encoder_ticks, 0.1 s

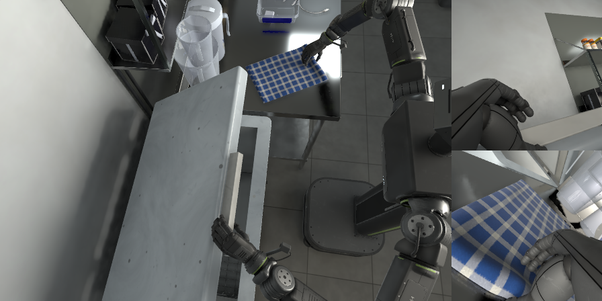R joints -31 110 -41 79 -143 -43 -131, 332 -585 894, 5 3 -100, 89 45 6, 43, tips 12 8 104, 18 64 106, 3 64 105, -10 63 102, -23 64 92. L joints 51 72 -41 105 131 -12 -22, 588 259 1245, 54 -71 -45, -62 2 -78, 38, tips 12 -10 105, 18 -60 105, 3 -62 105, -10 -62 102, -23 -64 92. Torso joints 773. Camera 494 359 2041, 15 -36 -92, -98 -14 -10
1693,3302,1583,2951,421,1560,559,43,12,8,104,18,64,106,3,64,105,-10,63,102,-23,64,92,2627,2864,1585,3238,3537,1914,1797,38,12,-10,105,18,-60,105,3,-62,105,-10,-62,102,-23,-64,92,773

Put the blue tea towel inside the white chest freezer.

1682,3297,1602,2946,414,1563,567,33,12,14,104,18,58,106,3,59,105,-10,58,102,-23,59,92,2853,2831,1403,3160,3412,1894,1989,26,13,-18,105,18,-61,105,3,-62,106,-10,-62,102,-23,-64,92,774
